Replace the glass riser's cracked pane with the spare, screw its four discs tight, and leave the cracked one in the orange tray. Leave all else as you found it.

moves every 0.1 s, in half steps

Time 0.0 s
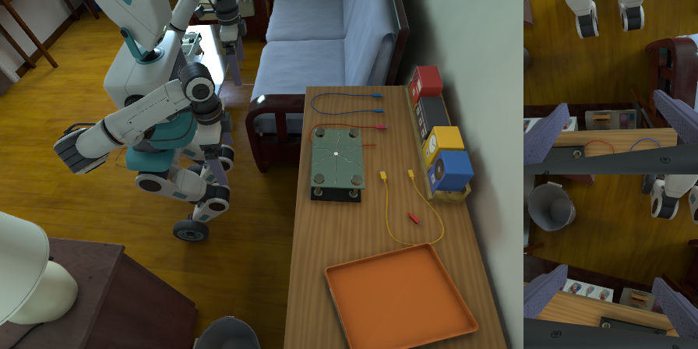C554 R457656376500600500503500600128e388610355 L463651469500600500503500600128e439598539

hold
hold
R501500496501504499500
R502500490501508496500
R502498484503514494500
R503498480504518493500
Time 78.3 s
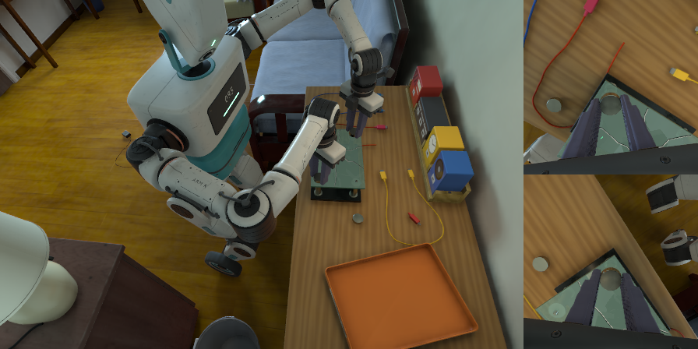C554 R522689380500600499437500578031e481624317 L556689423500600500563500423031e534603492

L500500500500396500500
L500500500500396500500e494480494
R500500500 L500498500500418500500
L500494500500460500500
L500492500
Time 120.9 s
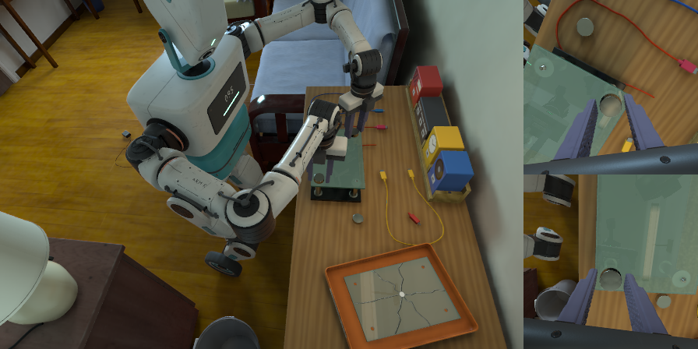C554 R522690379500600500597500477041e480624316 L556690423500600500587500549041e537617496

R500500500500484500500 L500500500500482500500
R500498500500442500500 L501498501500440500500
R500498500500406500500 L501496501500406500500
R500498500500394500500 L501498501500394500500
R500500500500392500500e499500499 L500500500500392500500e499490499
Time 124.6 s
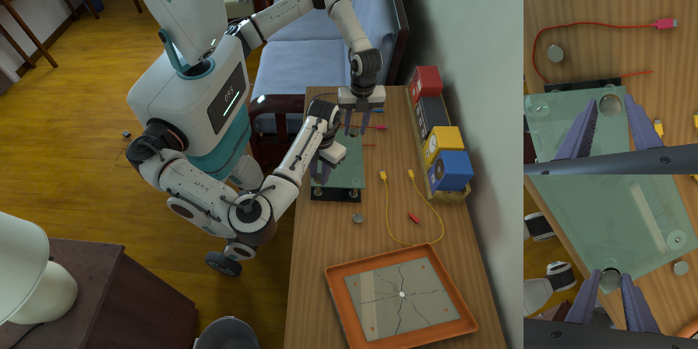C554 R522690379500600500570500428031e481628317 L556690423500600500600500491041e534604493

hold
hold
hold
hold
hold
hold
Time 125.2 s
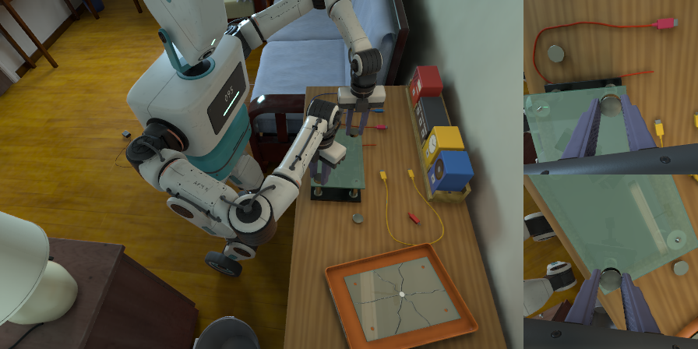C554 R522690379500600500570500428031e481628317 L556690423500600500600500491031e534604493

R500500500500518500500 L501500499500516500500
R500500500500560500500 L501500499500558500500
R500500500500594500500e499496499 L500500500500594500500e501506501
R500500500501606499500 L500500500500606500500
R500500500500608500500 L500500500500608500500
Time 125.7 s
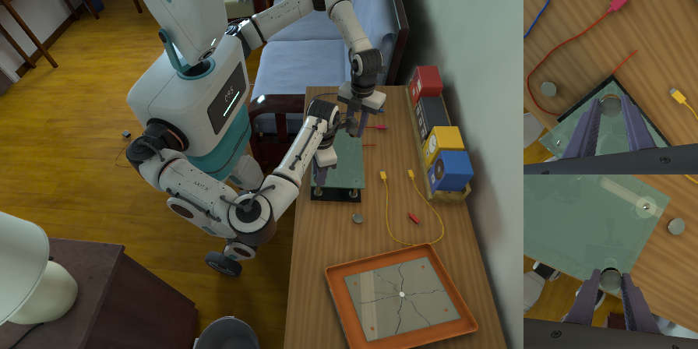C554 R522690379500600500507500400031e481628317 L556690423500600500571500430031e535606494

R500500500500608500500 L500500500500608500500
R500500500500608500500e499494499 L500500500500608500500e503512503
R500500500500608500500 L499500501500608500500
R500500500500610500500 L499500501500608500500
R500500500500610500500 L499500501500608500500e500504503
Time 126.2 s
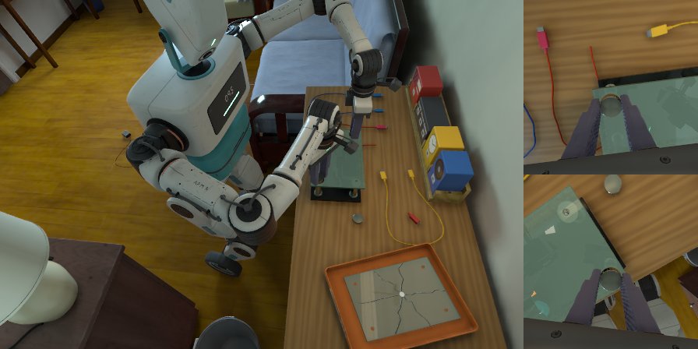C554 R522690379500600500425500434031e481627317 L556690423500600500488500401031e536609494

R500500500500608500500 L500500503500608500500
R499500499500608500500e499496499 L500500503500608500500
R499500499500608500500 L500500503501608499500
R499500499500608500500 L500500503501608499500
R499500499500610500500e499496499 L501500504500608500500
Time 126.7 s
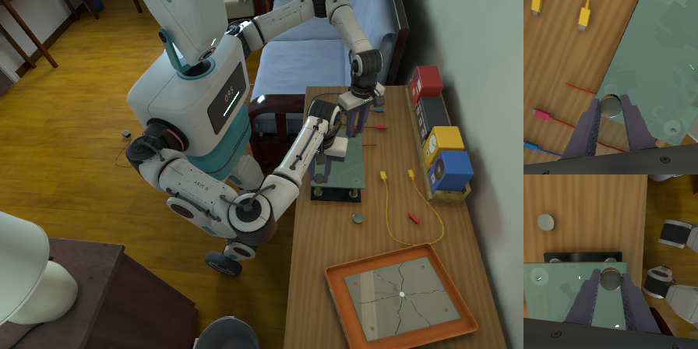C554 R522690379500600500404499529031e481627317 L556690423500600500409500458031e536612495

R499500499500610500500 L501500504500608500500
R499500499500608500500 L501500504501608499500
R499500499499608501500 L501500504501608499500
R499500499499608501500e500492500 L503500506501608499500e500506503
R499500499500608500500 L503500506501606499500
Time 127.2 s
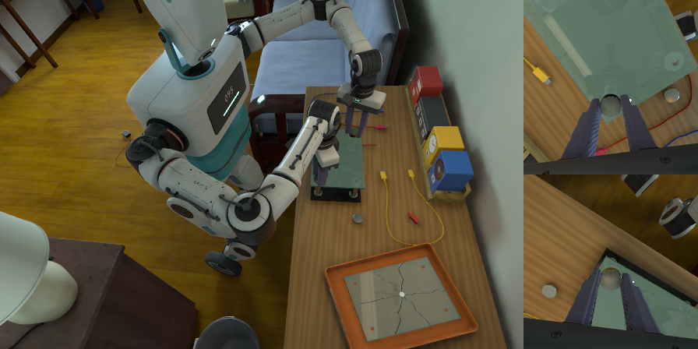C554 R522690379500600501484499599031e481626316 L556690423499600500423500563031e536614495

R499500499500608500500 L504500504501606499500
R499500499500608500500 L504500504501608499500e500504503
R499500501500610500500 L504500504500608497500
R499500501500610500500e499492499 L504500504500608497500
R499500501500608500500 L504500501500608497500
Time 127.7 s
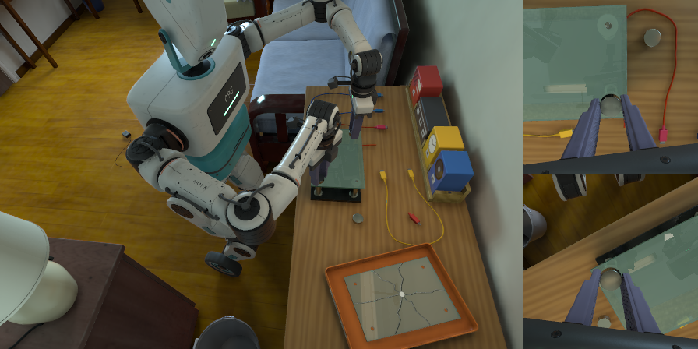C554 R522690379501600500569499572031e480625316 L555690423499600500503500600031e537616496

R499500501500608500500 L504500501499608499500e500500500
R499500501501608501500 L504502501499608499500
R500500500501608501500 L504502501499608499500
R500500500500592500500e499494499 L504502501500590500500
R500500500500550500500 L503502500500548500500
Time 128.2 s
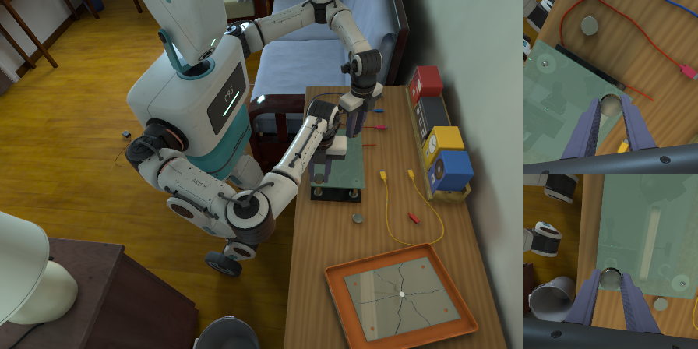C554 R522690379500600500598500479031e480624316 L556690423500600500586500551031e537618496

L503500500499514499500
hold
R500500500500500500500
hold
R500500500500500500510 L503500500500500500510
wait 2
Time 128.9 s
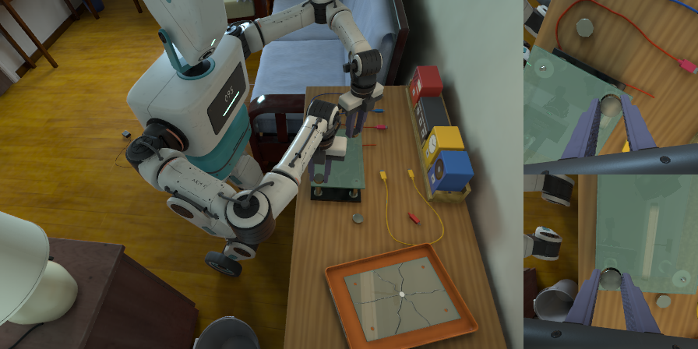C554 R522690379500600500597500477031e480624316 L556690423500600500587500549031e537618496

hold
hold
hold
R500500500500484500500 L500500500500482500500
R500500500500442500500 L500502500500440500500
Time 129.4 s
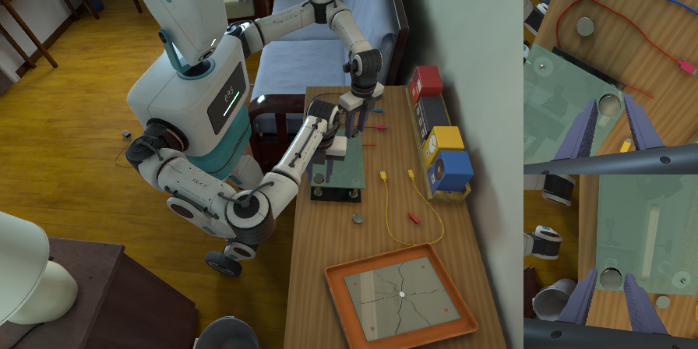C554 R522690379500600500598500482041e480624316 L556690423500600500585500553041e537618496

R500500500500406500500 L500502500500406500500
R500500500500392500500 L499500499500394500500e499490499
R500500500500392500500e500500500 L499500499500394500500
R500500500500392500500 L500500500500394500500
R500500500500392500500 L500500500500392500500
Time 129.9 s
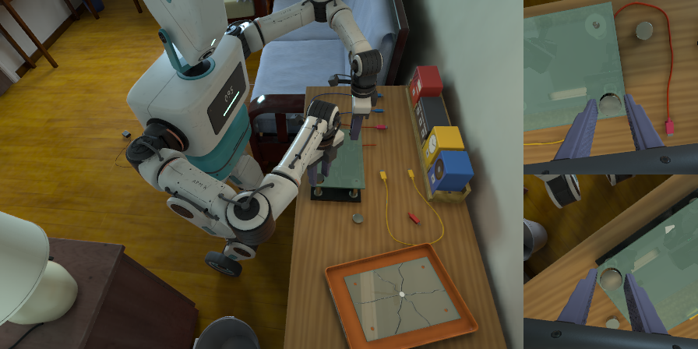C554 R522690379500600500572499570041e480625316 L556690423500600500506500600041e537616495

R500502500500392500500 L499500501500392500500
R500500500500390500500e501498501 L500500500500392500500e497490503
R500500500499390501500 L500500500499392499500
R500500500500392500500 L500498500499392499500
R500500500500392500500 L500500500500392500500
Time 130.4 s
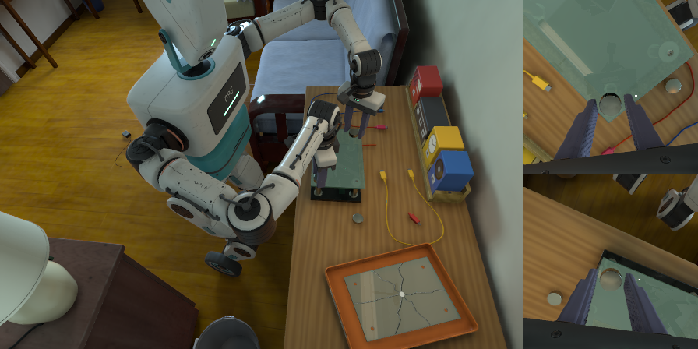C554 R522690379500600501478499597041e481626316 L556690423500600500418500558041e536614496

R500500500500392500500e501498501 L500500500499392501500e499490499
R500500500500392500500 L500500500500392500500
R500500500499392499500 L500500500500392500500
R500500500499390499500 L499500499500392500500
R500500500500390500500 L500500500499392499500e497488500
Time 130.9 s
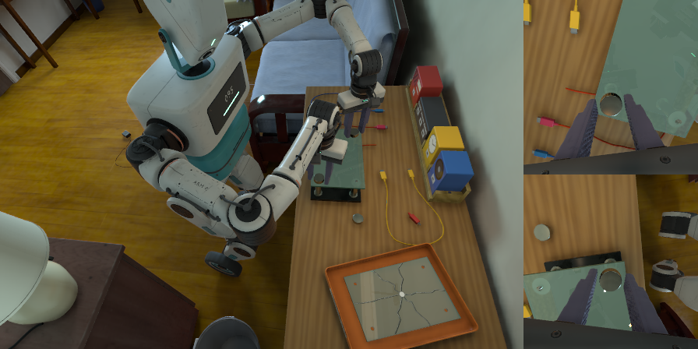C554 R522690379500600500405500532041e481627317 L556690423500600500408500461041e536612495

R500500500500392500500 L500500500499392499500
R500500500500392500500e500498500 L500500500500392500500
R500500500500392500500 L500500500500394500500
R500500500500392500500 L500500500500394500500
R500500500500392500500 L499500501500392500500e497486497
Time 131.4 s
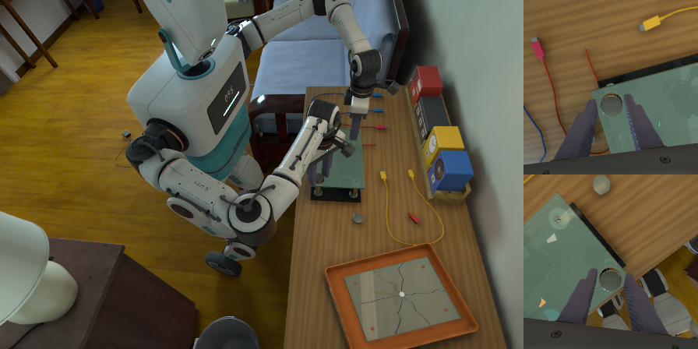C554 R522690379500600500417500444041e481628317 L556690423500600500474500403041e536610495

R500500500500392500500 L500500500500392500500
R500500500500392500500e500498500 L500500500500392500500
R500500500500390500500 L500500500500392500500
R501500501500390500500 L500498500500392500500
R500500500500392500500 L500498500500392500500e496484496
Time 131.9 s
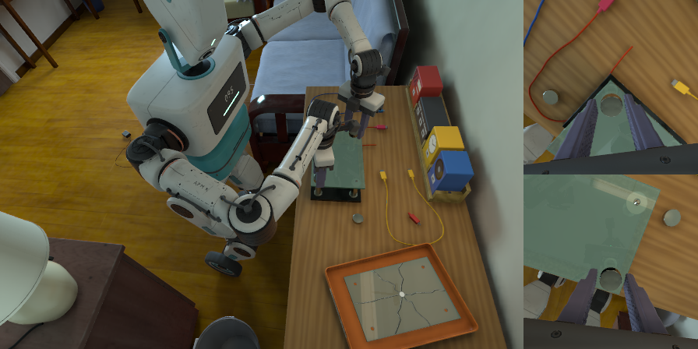C554 R522690379500600500515500401041e481628317 L556690423500600500576500434041e535607494

R500500500500392500500e500496500 L500500500500392500500
R500500500500408500500 L500500500499410499500
R500500500500450500500 L499500501500452500500
L500500500500486500500
L501500499500498500500
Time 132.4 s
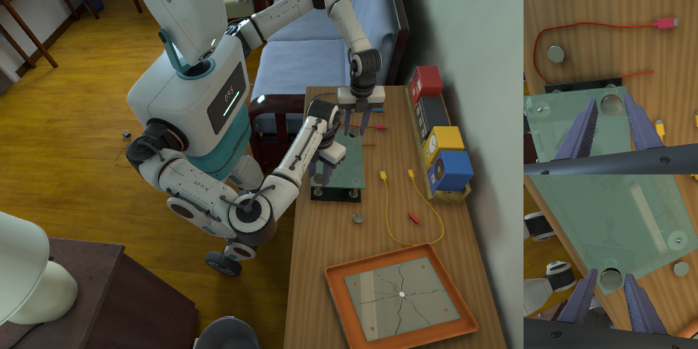C554 R522690379500600500570500429041e481628317 L556690423500600500600500491041e534604493

hold
R500500500500500500460 L500500500500500500460
hold
hold
hold
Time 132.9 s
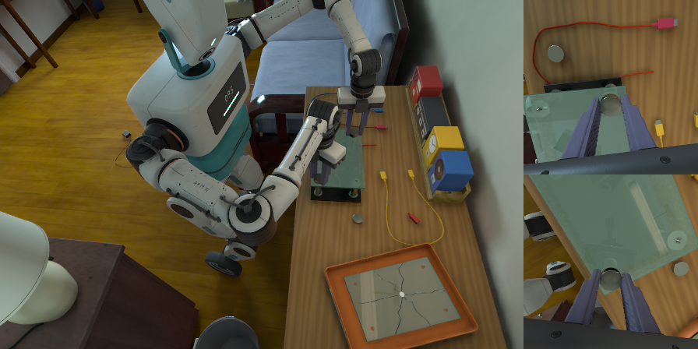C554 R522690379500600500570500429031e481628317 L556690423500600500600500491031e534604493

hold
hold
R500500500500518500500 L500500500500518500500
R500500500500560500500 L500500500500558500500
R500500500500594500500 L499500501500592500500
R500500500500606500500e499496499 L499500501500606500500e501508504
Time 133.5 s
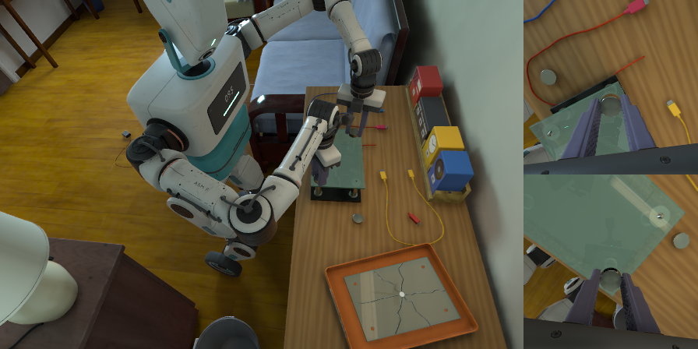C554 R522690379500600500528500404031e481628317 L556690423500600500584500445031e535606494

R500500500500608500500 L499500501500608500500
R500500500501608499500 L497500500500608500500
R500500500501608499500 L497500500500608500500
R500500500500610500500e499494499 L499500501500608500500e501510504
R500500500500610500500 L497500503501608499500
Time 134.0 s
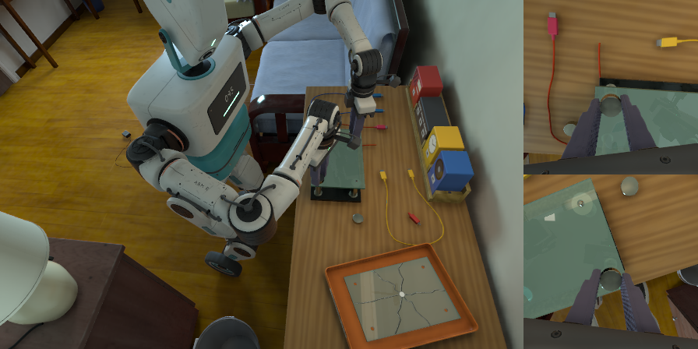C554 R522690379500600500433499426031e481627317 L556690423500600500498500400031e535609494

R500500500500608500500 L497500503501608499500
R500500500500608500500 L497500503501608501500
R500500500500608500500e499494499 L497502503501608501500
R499500499500608500500 L497502503503608500500
R499500499500610500500 L497502503503608500500e501504499
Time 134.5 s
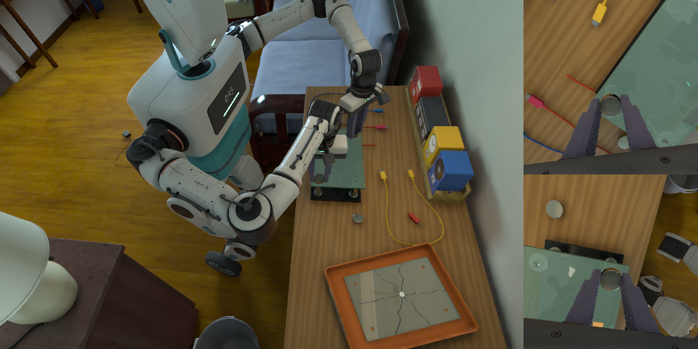C554 R522690379499600500402499518031e481627317 L556690423500600499414499449031e536612495

R499500499499610499500 L499502504503608500500
R499500499499608499500 L499502504501608499500
R499500499500608500500 L499502504501608499500
R499500499500608500500e499494499 L499502504501608499500e501504499
R499500499500608500500 L499502504501608499500
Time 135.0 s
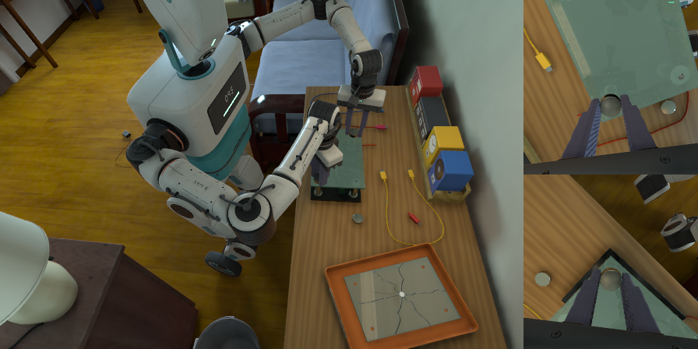C554 R522690379500600501455499589031e481627316 L556690423499600499407499537031e536614495

R499500499500610500500 L501502504501608499500
R499500499500610500500 L501502504500608497500
R500500500500608500500 L501502504500608497500
R500500500499608501500e500492500 L501502504500608497500e499500504
R500500500500608500500 L500502503500608497500
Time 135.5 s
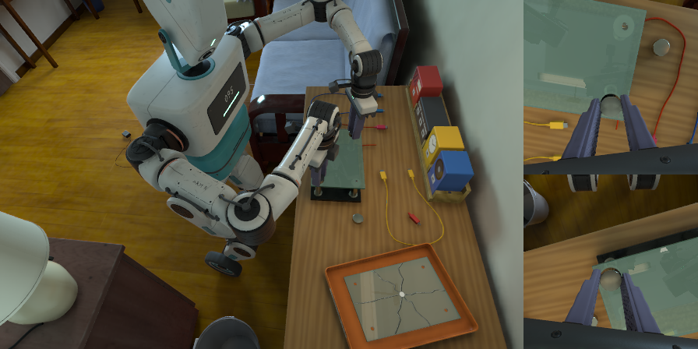C554 R522690379500600501561499579031e480626316 L555690423499600500493500600031e537616495

R500500500500608500500 L501502501500608497500
R500500500500608500500 L501502501499608499500
R500500500500610500500e500496500 L501502501500606500500
R500500500500610500500 L501502501500606500500
R500500500500592500500 L501502501500592500500
